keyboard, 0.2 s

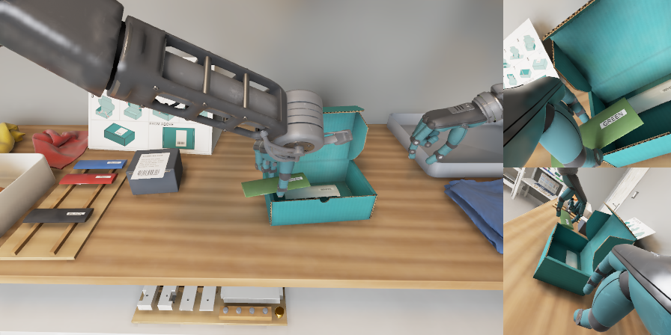R 384 345 555, -25 97 4, -95 -26 18, 14, tips 15 27 124, 15 67 125, 7 43 74, -10 40 66. L 45 359 484, -2 100 6, 26 7 -96, 27, tips 15 -17 124, 15 -74 125, 6 -44 66, -10 -42 59. Base. Camera 471, -1 55 83, 100 1 0

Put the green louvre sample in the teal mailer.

L> d44 f4 w6 i1 e5 x14
